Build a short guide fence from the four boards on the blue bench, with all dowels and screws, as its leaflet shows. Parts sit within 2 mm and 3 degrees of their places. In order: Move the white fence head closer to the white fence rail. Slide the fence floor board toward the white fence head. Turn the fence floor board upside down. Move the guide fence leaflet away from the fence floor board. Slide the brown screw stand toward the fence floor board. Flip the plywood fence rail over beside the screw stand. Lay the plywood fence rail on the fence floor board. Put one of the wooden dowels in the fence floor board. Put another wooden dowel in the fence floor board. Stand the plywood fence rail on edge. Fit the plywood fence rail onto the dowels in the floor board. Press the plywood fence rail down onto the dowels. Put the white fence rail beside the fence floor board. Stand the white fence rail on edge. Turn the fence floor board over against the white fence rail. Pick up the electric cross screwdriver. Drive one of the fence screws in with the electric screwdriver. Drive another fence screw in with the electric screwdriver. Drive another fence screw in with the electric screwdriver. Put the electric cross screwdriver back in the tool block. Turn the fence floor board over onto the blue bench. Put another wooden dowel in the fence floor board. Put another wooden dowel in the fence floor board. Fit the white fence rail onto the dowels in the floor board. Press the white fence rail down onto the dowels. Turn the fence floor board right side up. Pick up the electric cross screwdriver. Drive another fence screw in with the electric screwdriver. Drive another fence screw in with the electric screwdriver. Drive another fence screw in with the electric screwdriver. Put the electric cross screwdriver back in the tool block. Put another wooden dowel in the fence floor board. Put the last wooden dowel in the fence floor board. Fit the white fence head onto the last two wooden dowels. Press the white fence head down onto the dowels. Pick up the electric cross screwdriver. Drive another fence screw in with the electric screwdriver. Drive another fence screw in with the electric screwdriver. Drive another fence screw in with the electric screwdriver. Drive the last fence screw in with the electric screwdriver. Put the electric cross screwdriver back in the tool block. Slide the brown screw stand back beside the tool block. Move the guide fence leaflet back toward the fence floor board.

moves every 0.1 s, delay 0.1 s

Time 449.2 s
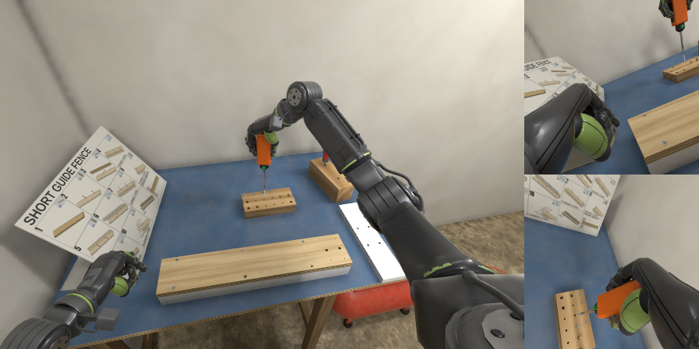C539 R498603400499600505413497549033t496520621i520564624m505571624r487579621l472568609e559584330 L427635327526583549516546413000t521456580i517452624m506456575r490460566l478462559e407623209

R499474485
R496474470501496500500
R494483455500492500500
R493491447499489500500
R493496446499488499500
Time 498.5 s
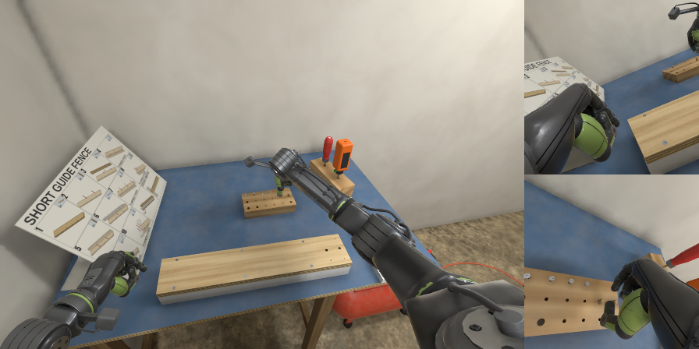C539 R515647407500600500522500598008t517530607i518563608m506543574r490540566l478539560e558601322 L427635327526583549516546413000t521456580i517452624m506456575r490460566l478462559e407623209

R501511499
R501510499
R501509499
R500507499
R500506499
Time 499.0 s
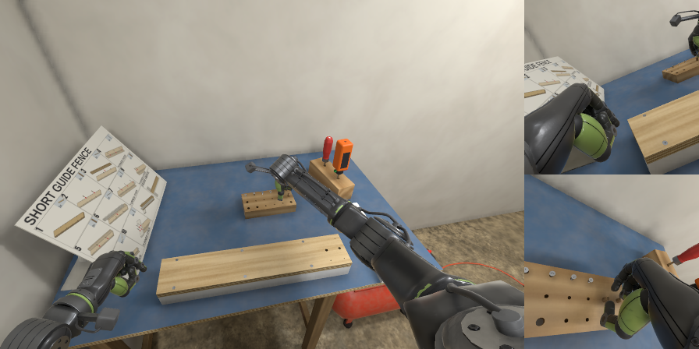C539 R516652407500600500522500598008t517530607i518563608m506543574r490540566l478539560e557602321 L427635327526583549516546413000t521456580i517452624m506456575r490460566l478462559e407623209

R500506498
R500503498
R500500499
hold
Rt500505500i500495500
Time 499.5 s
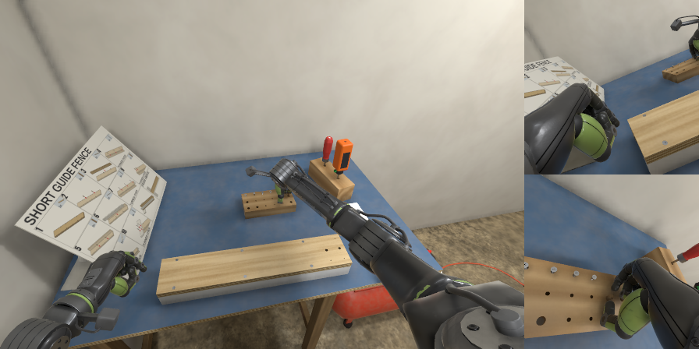C539 R516655407500600500522500598008t517530607i518563608m506543574r490540566l478539560e557603321 L427635327526583549516546413000t521456580i517452624m506456575r490460566l478462559e407623209

hold
Ri501495500
Ri501495500
Rt500501500i501495500
Rt500497500i500495500
